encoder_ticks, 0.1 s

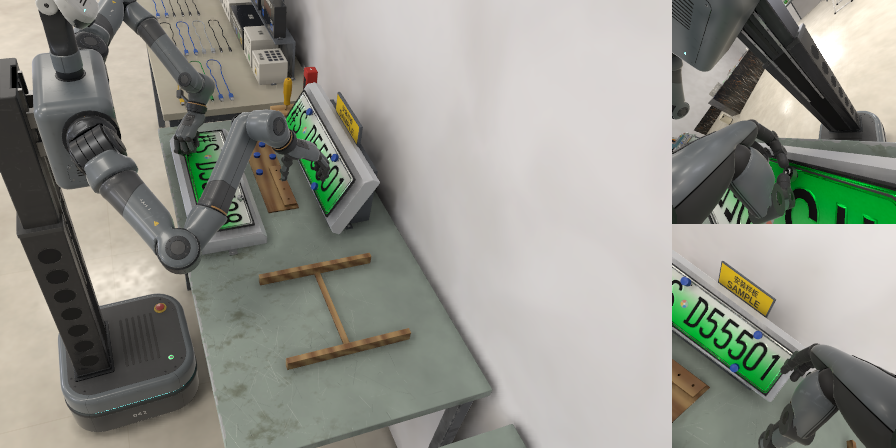R joints 25 56 -11 126 50 -90 44, 560 -250 266, 1 9 -100, 100 1 1, 80, tips 17 -2 124, 28 95 125, 6 95 125, -17 95 121. L joints 69 87 -90 136 119 -52 -95, 331 166 72, 10 -10 -99, 71 70 0, 0, tips 17 -33 107, 25 -55 108, 6 -44 65, -13 -41 59. Torso joints 721. Base. Camera 129 -1348 1209, 33 65 -69, 92 -37 9
2337,2690,1927,3480,2616,1029,2550,80,17,-2,124,28,95,125,6,95,125,-17,95,121,2828,3037,1026,3595,3402,1454,969,0,17,-33,107,25,-55,108,6,-44,65,-13,-41,59,721,0,0,2048

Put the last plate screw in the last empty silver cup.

2338,2690,1926,3480,2616,1029,2550,80,17,-2,124,28,95,125,6,95,125,-16,95,121,2827,3036,1026,3594,3402,1455,968,6,17,-28,107,25,-60,108,6,-44,66,-13,-41,59,721,0,0,2048
